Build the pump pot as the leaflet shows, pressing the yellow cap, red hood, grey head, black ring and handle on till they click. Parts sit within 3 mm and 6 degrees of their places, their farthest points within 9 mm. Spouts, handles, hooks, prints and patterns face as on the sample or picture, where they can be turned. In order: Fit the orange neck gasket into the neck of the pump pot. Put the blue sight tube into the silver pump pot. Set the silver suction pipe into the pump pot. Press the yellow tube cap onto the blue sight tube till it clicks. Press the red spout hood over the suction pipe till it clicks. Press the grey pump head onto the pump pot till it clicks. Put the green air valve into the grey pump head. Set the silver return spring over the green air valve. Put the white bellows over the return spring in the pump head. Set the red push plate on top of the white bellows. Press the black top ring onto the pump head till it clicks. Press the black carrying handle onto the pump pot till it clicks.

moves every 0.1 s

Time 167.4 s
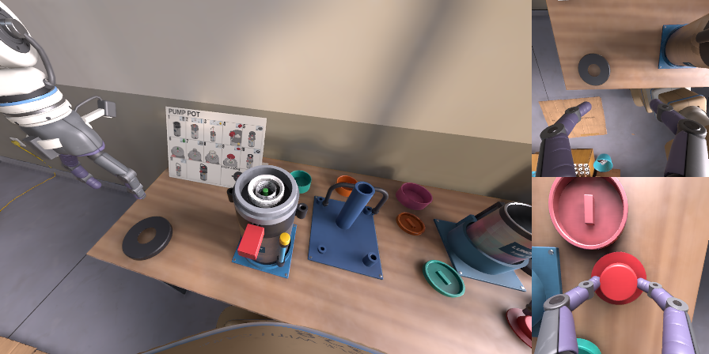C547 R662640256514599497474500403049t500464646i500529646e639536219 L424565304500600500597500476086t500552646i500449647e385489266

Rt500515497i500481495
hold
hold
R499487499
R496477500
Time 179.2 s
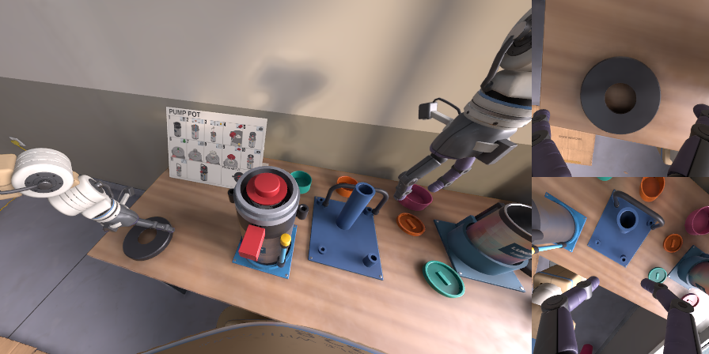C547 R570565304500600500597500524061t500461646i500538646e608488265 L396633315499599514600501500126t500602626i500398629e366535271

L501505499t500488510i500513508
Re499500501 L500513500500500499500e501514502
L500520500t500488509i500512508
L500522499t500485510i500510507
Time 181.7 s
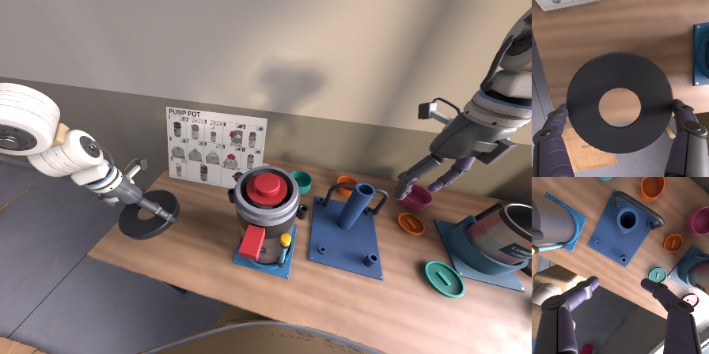C547 R570565304500600500597500524061t500461646i500538646e608488264 L416606316505599514594500466126t500579643i500420642e372521276

L537453499500517500500e524460508
L537453499499518500500e526463507
L538454499499518500500e528467507
L539455499500517499500e530465503
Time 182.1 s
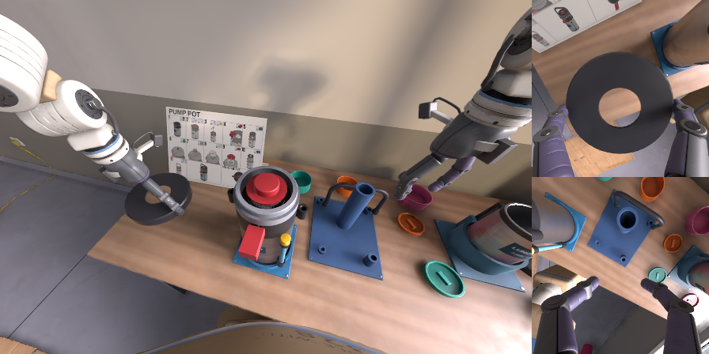C547 R570565304500600500597500524061t500461646i500538646e608488264 L433584316508599511581500441126t500579643i500420642e382506278

L540457499500517499500e532466501
L540459498500517500500
L544461497499517500500
L546465497499516500500
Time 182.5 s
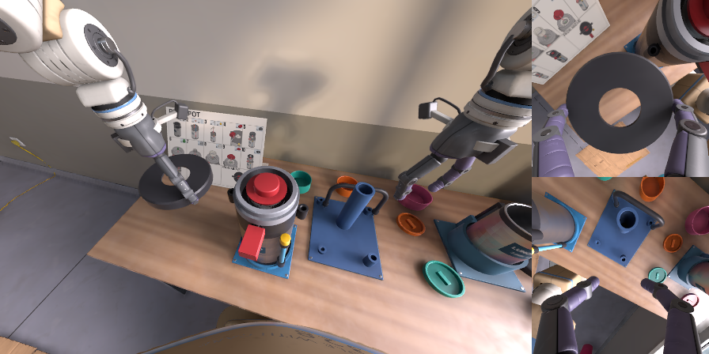C547 R570565304500600500597500524061t500461646i500538646e608488264 L450568316511599509564500423126t500579643i500420642e395493279

L549470497500516499500
L552475496500515499500
L554482495500515499500i500552508
L556488494500514499500
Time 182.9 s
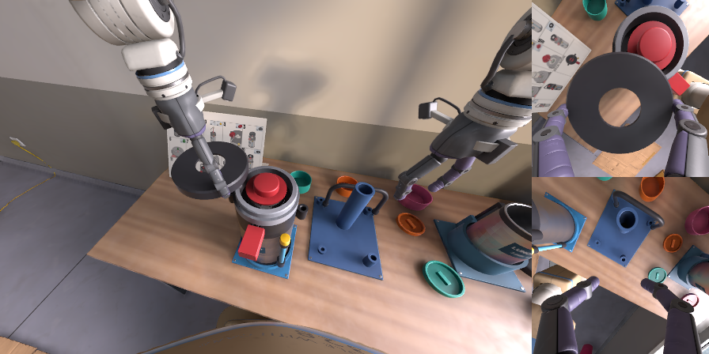C547 R570565304500600500597500524061t500461646i500538646e608488264 L472559315513599506545499411126t500579643i500420642e413486281

L557495494500514499500
L554501494500513500500
L547510494501512500500
L535518495501509499500
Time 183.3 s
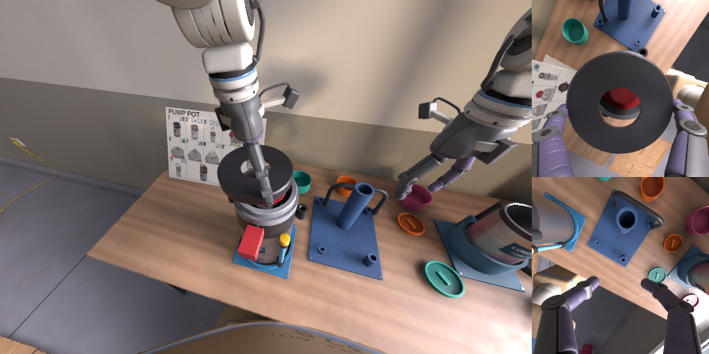C547 R570565304500600500597500524061t500461646i500538646e607488264 L493561313513599503529500404126t500579643i500420642e433487282

L519521497
L505518499500502499500
L498510499
hold
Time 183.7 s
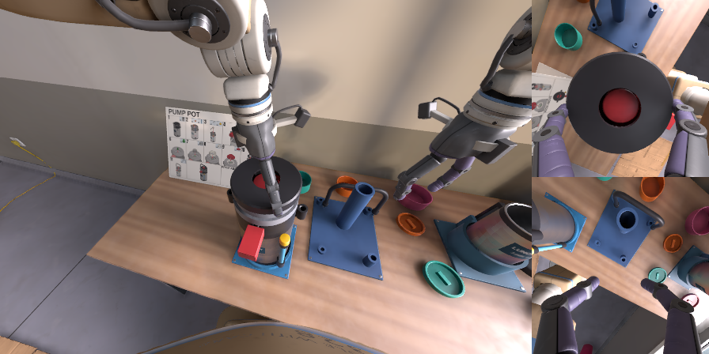C547 R569565304500600500597500524061t500461646i500538646e607488264 L497568312513599503526499403126t500579643i500420642e437490285

hold
hold
hold
hold
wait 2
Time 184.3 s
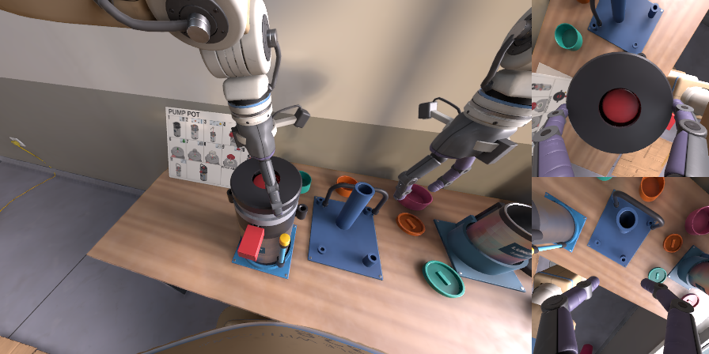C547 R570565304500600500597500524061t500461646i500538646e607488264 L497568312514599503526499403126t500579643i500420642e436491285

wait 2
L499500499
L499502498
L498503497
L498504498
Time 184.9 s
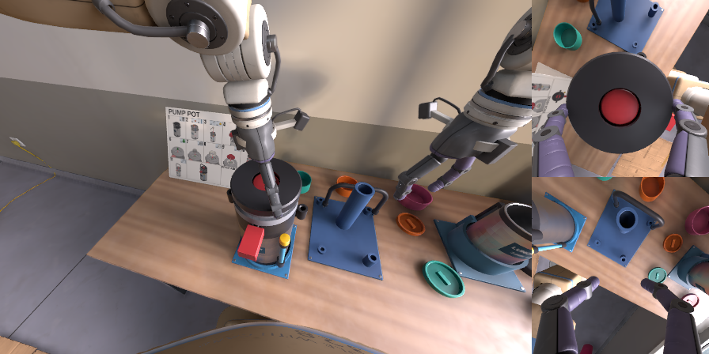C547 R570565304500600500597500524061t500461646i500538646e607488264 L497569312514599503526499403126t500579643i500420642e436491286

L499504499
L499504499
L499504498
L498504498
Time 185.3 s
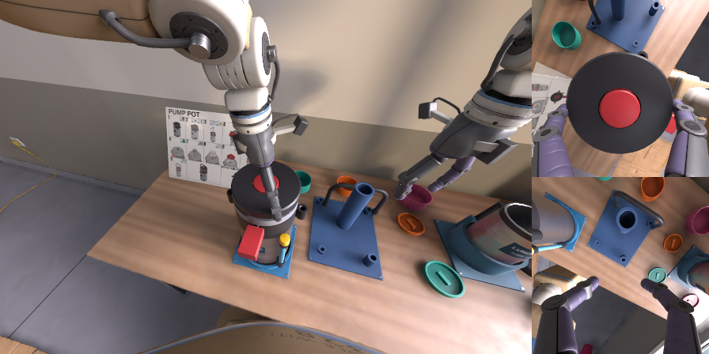C547 R570565304500600500597500524061t500461646i500538646e607488264 L497571312514599503526499403126t500579643i500420642e436492287

L498503499
L499501499
hold
hold
hold
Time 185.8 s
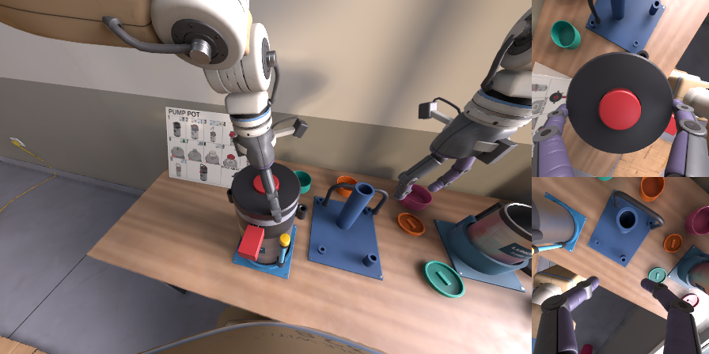C547 R570565304500600500597500524061t500461646i500538646e607488264 L497572312514599503526499403126t500579643i500420642e436493287

L499501499
L499504499
L499507499
L499508498
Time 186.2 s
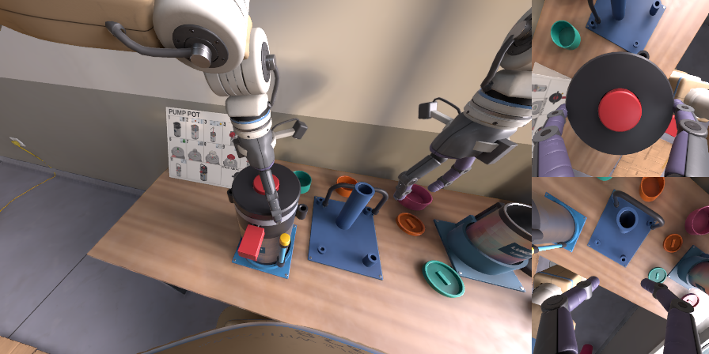C547 R570565304500600500597500524061t500461646i500538646e608488265 L497573312514599503526499403126t500580643i500420642e436493288

L499510498t500465508i500551508
L499512499500500500500t500467508i500554508
L498513499
L498513499
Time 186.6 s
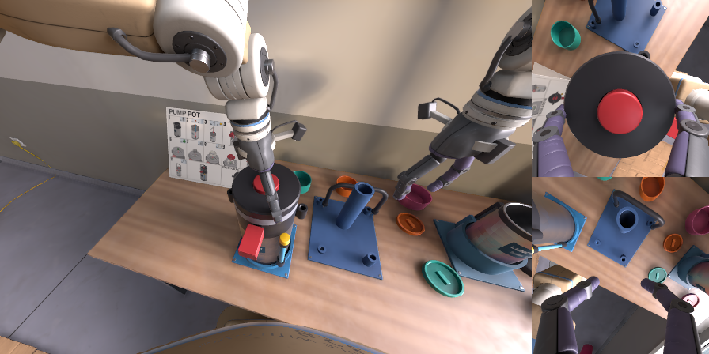C547 R570565304500600500597500524061t500461646i500538646e607488265 L497574313515599504527499404126t500580642i500420642e436494289

hold
L498510498
L499504498
L499499498
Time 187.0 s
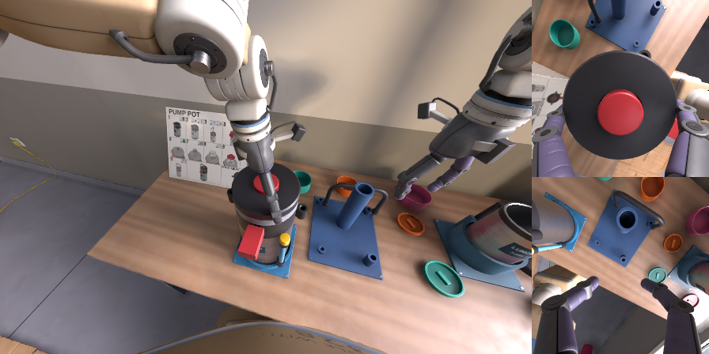C547 R570565304500600500597500524061t500461646i500538646e607488265 L497575313515599503527499404126t500581642i500420642e436494289

L499497498
L499495498
hold
hold
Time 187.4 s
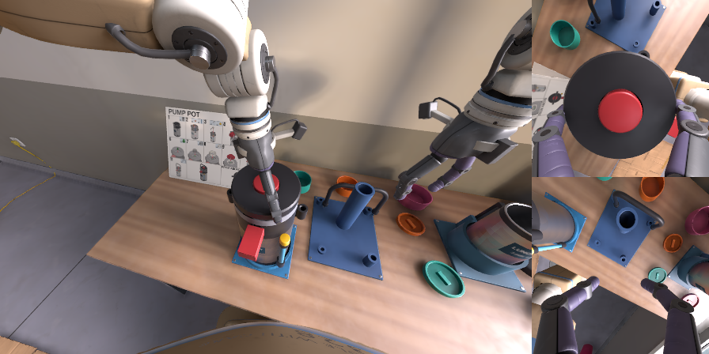C547 R570565304500600500597500524061t500461646i500538646e607488264 L497574312514599503526499404126t500581642i500421642e436493288

L499498498
hold
Lt500474508i500540509
Lt500492503i500513505
Lt500501499i500499499
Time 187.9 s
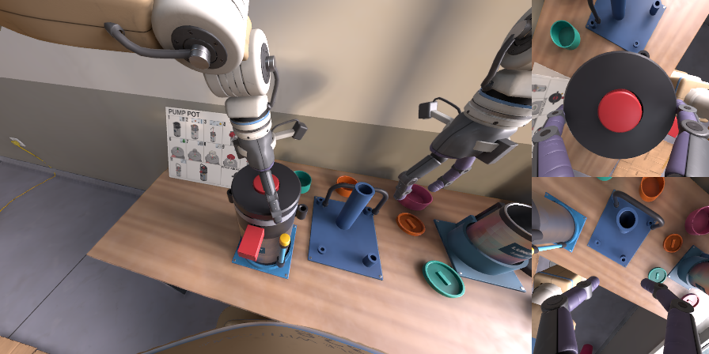C547 R570565304500600500597500524061t500461646i500538646e607488264 L497573312514599503526499403126t500582641i500420642e436493288

Lt500503498i500497498
Lt500504497i500496497
Lt500508495i500492495
Lt500506497i500492495
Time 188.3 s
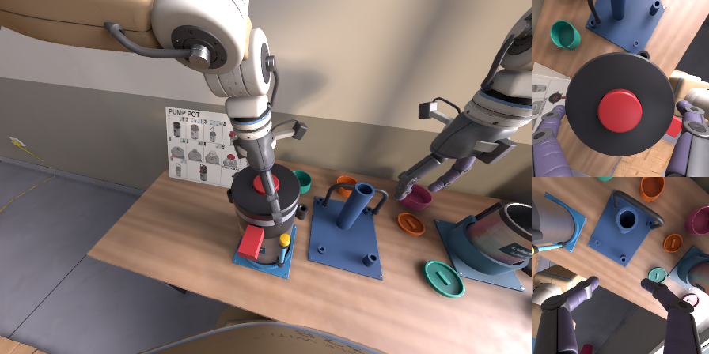C547 R570565304500600500597500524061t500461646i500538646e607488264 L497573312514599503526499403126t500587638i500415639e436493288

Lt500503499i500497499
Lt500499501
hold
L498498499
L498491498
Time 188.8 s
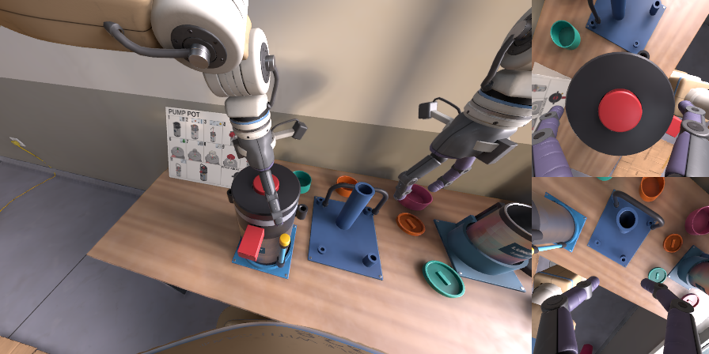C547 R570565304500600500597500524061t500461646i500538646e607488264 L497573312514599503526499403126t500589637i500412638e436493288

L498484498
L499482498
L499485498
L499491499
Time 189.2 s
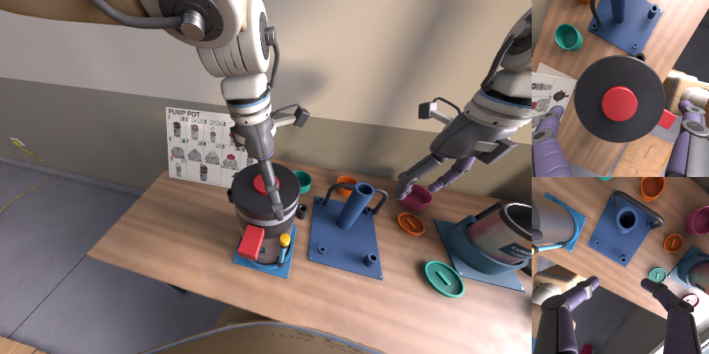C547 R570565304500600500597500524061t500461646i500538646e607488264 L497567312514599503526499403126t500589637i500412638e436490285

hold
hold
hold
Lt500487508i500513508
hold
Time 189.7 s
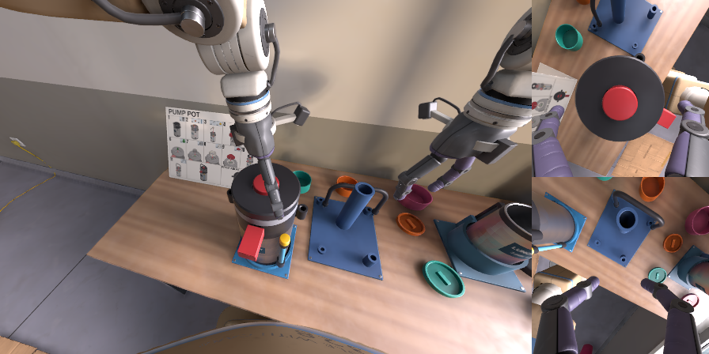C547 R570565304500600500597500524061t500461646i500538646e607488264 L497567312514599503526499403126t500586639i500414639e436490285

Lt500488507i500513507
Lt500491503i500512504
Lt500493501i500511502
Lt500494500i500514501
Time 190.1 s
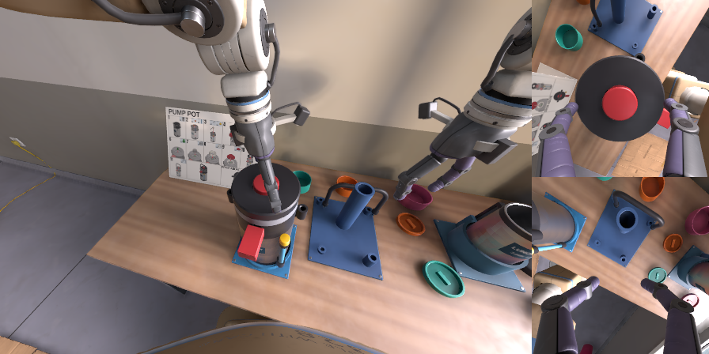C547 R570565304500600500597500524061t500461646i500538646e607488264 L497567312514599503526499403124t500571646i500430647e436490285

Lt500495500i500511500
Lt500491500i500504500
Lt500492500
Lt500494502i500512501
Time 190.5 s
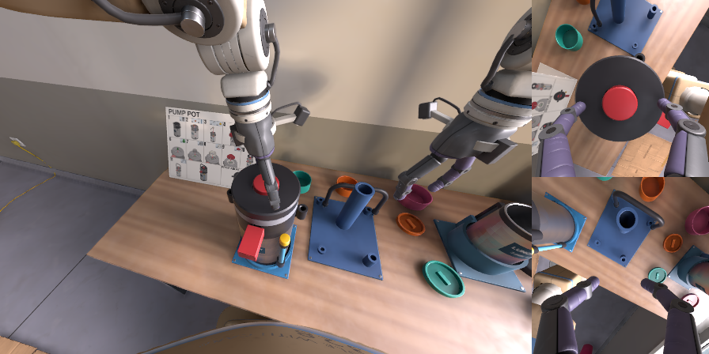C547 R570565304500600500597500524061t500461646i500538646e607488264 L497567312514599503526499403106t500561646i500439647e436490285

Lt500501500i500503500
Lt500499499
Lt500499499i500500499
Lt500487501i500519500
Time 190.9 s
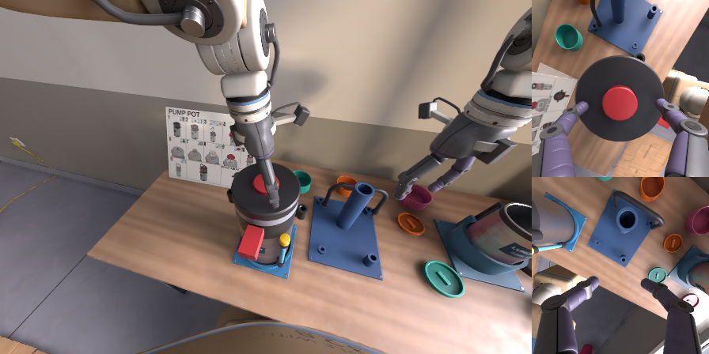C547 R570565304500600500597500524061t500461646i500538646e607488264 L497567312514599503526499403097t500559646i500445647e436490285

Lt500499500i500498500
hold
hold
Li500495499
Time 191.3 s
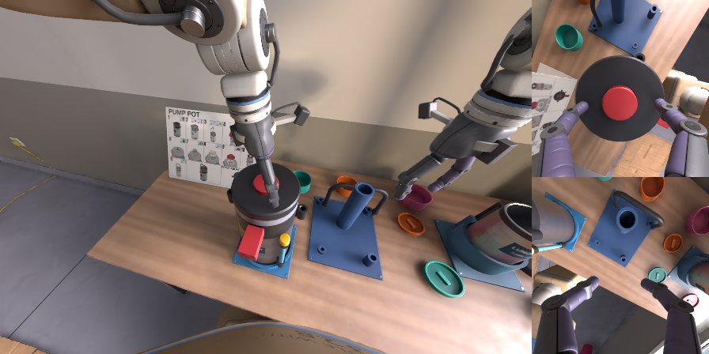C547 R570565304500600500597500524061t500461646i500538646e607488264 L497567312514599503526499403099t500558646i500443647e436490285

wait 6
L499500498
L499503498
L498505499
L498505499
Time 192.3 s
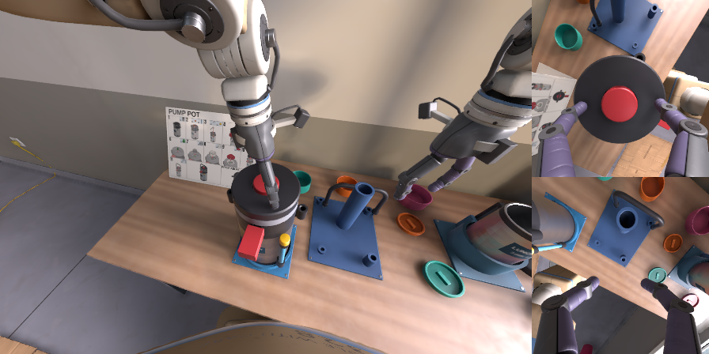C547 R570565304500600500597500524061t500461646i500538646e607488264 L497568312514599503526499404100t500559646i500442647e436490285

L498506499
L498508499
L498509499
L498510499
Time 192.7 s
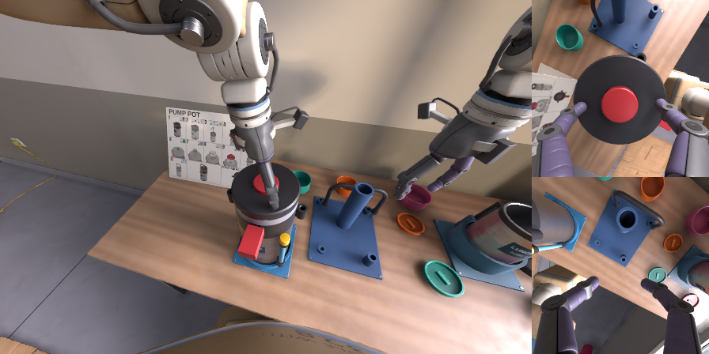C547 R570565304500600500597500524061t500461646i500538646e607488265 L497568312514599504526500404100t500559646i500442646e435491286

L498511499
hold
L499508499
L498505499
